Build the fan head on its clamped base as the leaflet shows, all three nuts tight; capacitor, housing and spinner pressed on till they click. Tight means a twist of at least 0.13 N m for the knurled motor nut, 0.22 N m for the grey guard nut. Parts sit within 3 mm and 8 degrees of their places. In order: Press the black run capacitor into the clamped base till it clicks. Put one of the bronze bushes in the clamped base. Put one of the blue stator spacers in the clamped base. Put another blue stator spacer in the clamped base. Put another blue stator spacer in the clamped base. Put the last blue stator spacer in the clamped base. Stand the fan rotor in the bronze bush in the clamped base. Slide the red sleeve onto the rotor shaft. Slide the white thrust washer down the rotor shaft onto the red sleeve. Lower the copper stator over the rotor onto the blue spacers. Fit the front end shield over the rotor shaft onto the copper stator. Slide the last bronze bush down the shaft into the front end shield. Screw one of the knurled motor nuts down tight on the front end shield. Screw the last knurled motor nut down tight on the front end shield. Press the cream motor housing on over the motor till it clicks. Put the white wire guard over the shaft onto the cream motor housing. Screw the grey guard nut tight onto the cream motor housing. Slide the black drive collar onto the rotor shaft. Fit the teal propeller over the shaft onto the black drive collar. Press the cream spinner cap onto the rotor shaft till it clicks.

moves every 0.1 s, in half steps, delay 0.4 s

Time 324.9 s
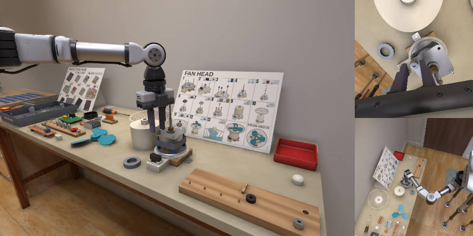C518 R481561392500600500572501569026e397496360

R500500500
hold
R500500500500500500487
hold
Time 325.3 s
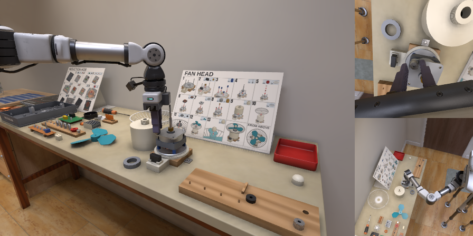C518 R481561392500600500505500600026e397496360

R500500500
hold
hold
hold
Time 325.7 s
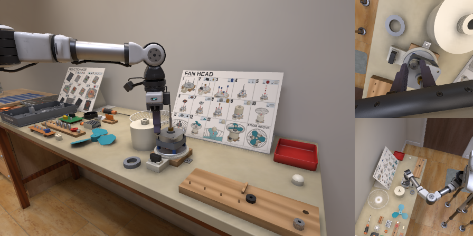C518 R481561392500600500494500600026e397495360

R500500500500544500496
R500500500500588500500
R500500500500604500500
R500500500501604502500
R500500500501606502500
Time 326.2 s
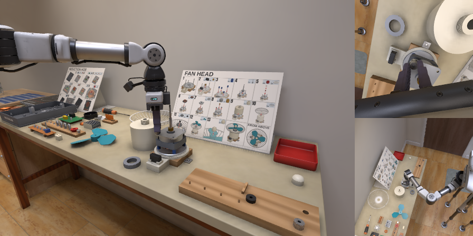C518 R481561392500600500498500600016e397495360

R500500500500606500500e501512502
R500500500498606501500
R500500500500606500500
R500500500500606500500
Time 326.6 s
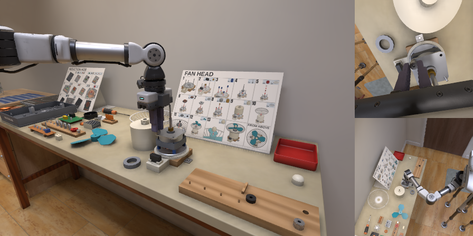C518 R481561392500600501567500574016e397496360

R500500500500606500500
R500500500501606502500
R500500500501606502500e503508501
R500500500500606500500
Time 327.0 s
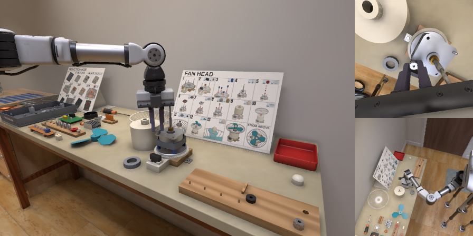C518 R481561392500600500600500505016e397497360

R500500500500606500500
R500500500500606500500
R500500500500606500500
R500500500501606502500
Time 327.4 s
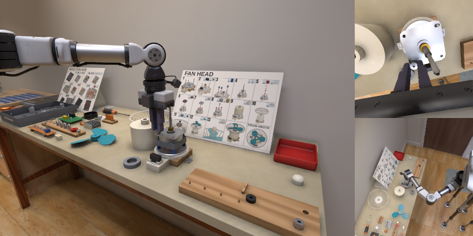C518 R481561392500600500574500433016e397498360

R500500500501606502500
R500500500500606500500
R500500500500606500500e497506499
R500500500500606500500
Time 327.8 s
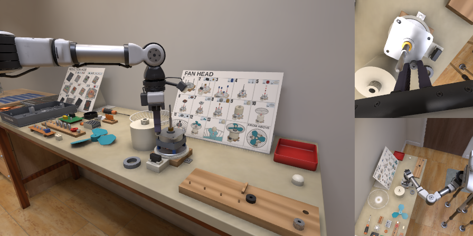C518 R481561392500600500506500400016e397498360

R500500500501606502500
R500500500501606502500
R500500500501606502500
R500500500498606501500
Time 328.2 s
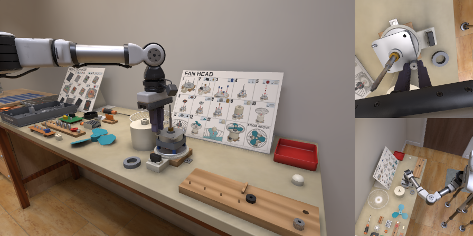C518 R481561392500600500434500425016e397499360

R500500500498606501500e497508499
R500500500501606502500
R500498500501606502500
R500498500500606500500
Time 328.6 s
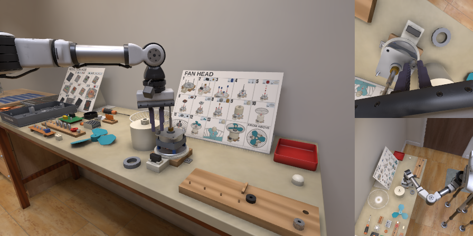C518 R481561392500600500400500494016e397499360

R500498500500598500510
R500498500500562500500
hold
R500500500500504500500
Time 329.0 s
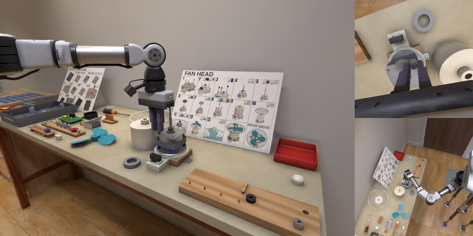C518 R481561392500600500425500566016e397500360

R500502500500492500500
R500502500500454500500
R500500500500412500500
R500500500500392500500e497504499
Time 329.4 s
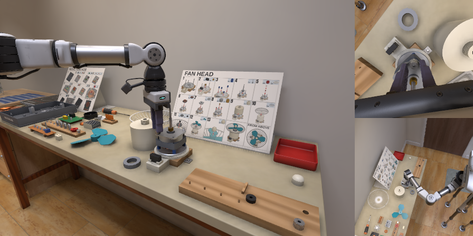C518 R481561392500600500454500589026e397500360

R500500500500388500500
R500500500500388500500
R500500500500388500500
R500500500501386497500
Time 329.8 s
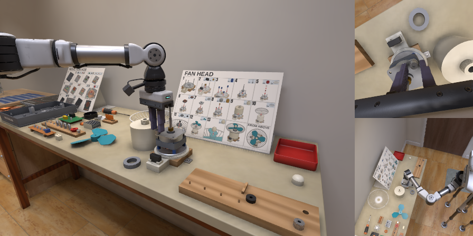C518 R481561392500600500421500562026e397499360

R500500500501386497500
R499500498500388500500
R500500500500388500500
R500500500499388498500
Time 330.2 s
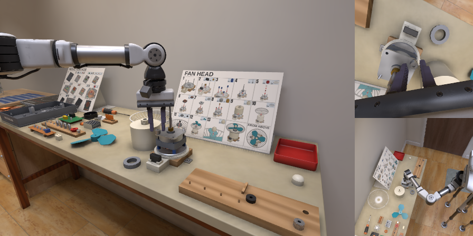C518 R481561392500600500401500484026e397499360

R500500500499388498500e497504499
R500500500500388500500
R500500500500388500500
R500500500500388500500
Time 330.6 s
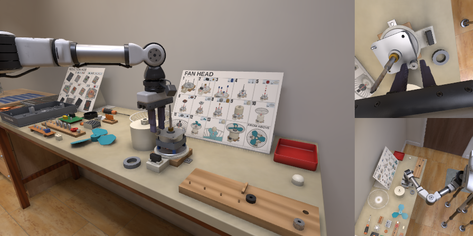C518 R481561392500600500446500416026e397499360

R500500500500386500500
R500500500500386500500
R500500500502396499500
R500502500502434499500
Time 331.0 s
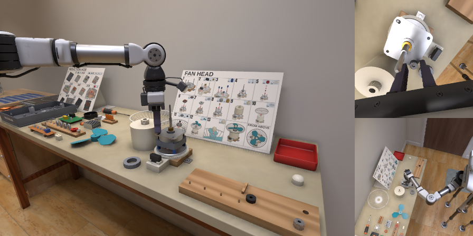C518 R481561392500600500525500403026e397499360

R500506500
R500506500500496500500
hold
hold
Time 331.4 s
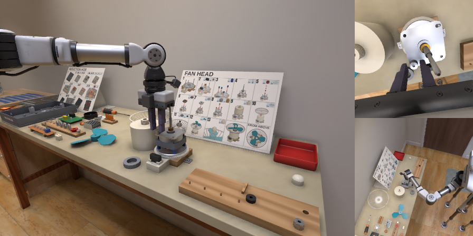C518 R481561392500600500585500448026e397497360

R500498500500500500474
hold
hold
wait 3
R500500500500506500500
